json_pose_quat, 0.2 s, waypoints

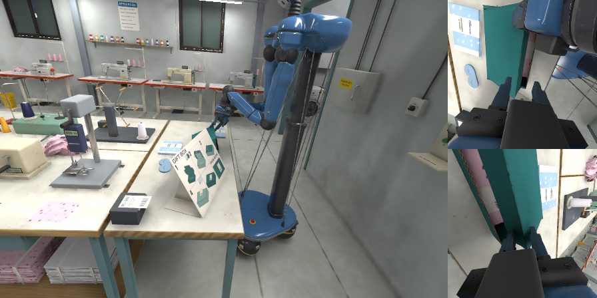R 447 -69 954, 62 7 -79, 78 9 62, 32. L 402 47 1028, 20 2 -98, -97 -11 -20, 45. Base. Camera 360 1358 1487, 0 -90 -44, -100 -3 7
{"right": {"position": [0.447, -0.069, 0.954], "rotation": [0.218, 0.629, 0.705, 0.244], "gripper": 0.032}, "left": {"position": [0.402, 0.047, 1.028], "rotation": [0.076, -0.742, 0.663, -0.067], "gripper": 0.045}, "base": [0.000, 0.000, 0.000]}

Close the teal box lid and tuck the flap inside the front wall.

{"right": {"position": [0.448, -0.069, 0.955], "rotation": [0.216, 0.630, 0.706, 0.240]}, "left": {"position": [0.411, 0.048, 1.029], "rotation": [0.077, -0.742, 0.662, -0.068]}}
